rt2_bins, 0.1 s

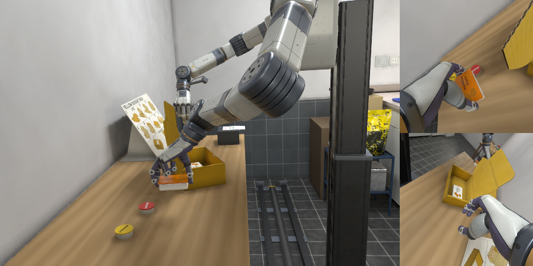R 517 -244 976, 0 0 -100, -17 99 0, 34, tips 15 23 124, 24 72 125, 6 71 125, -10 40 66, -21 39 59. L 420 284 907, 1 1 -100, -97 -23 -1, 82, tips 15 2 125, 24 -96 126, 6 -94 125, -10 -42 56, -22 -42 51. Base. Camera 109 1154 1275, 24 -94 -24, -97 -23 -7

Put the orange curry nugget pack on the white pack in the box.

0 128 128 128 128 128 128 164 128 128 128 128 128 128 128 128 128 128 128 128 128 128 128 113 116 131 127 128 113 77 128 128 128 128 128 128 128 128 128 128 128 128 128 128 128 128 128 128
